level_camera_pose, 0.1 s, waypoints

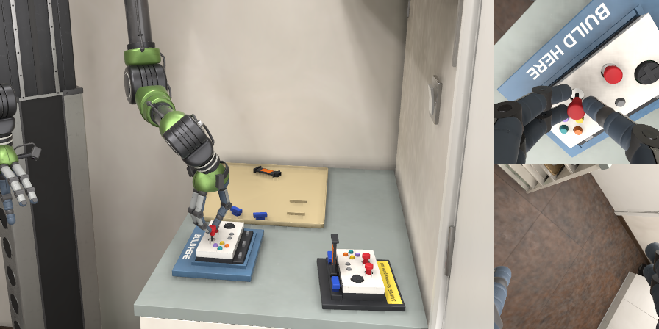R -492 531 1268, 37 82 -45, 52 -58 -63, 126, tips 0 -75 146, 12 74 147, -12 74 147. L -85 614 1375, -3 100 -2, 80 4 60, 10, tips 0 14 146, 12 -13 146, -12 -13 147. Base. Camera 1534, 0 32 95, 100 0 0
R377633567537582455552442437126t500500500i500500500m500500500 L479654594497600498580504560010t500500500i500500500m500500500 B500500500

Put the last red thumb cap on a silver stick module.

L479655594496600499580504560000t500496500m500508497 B501500500
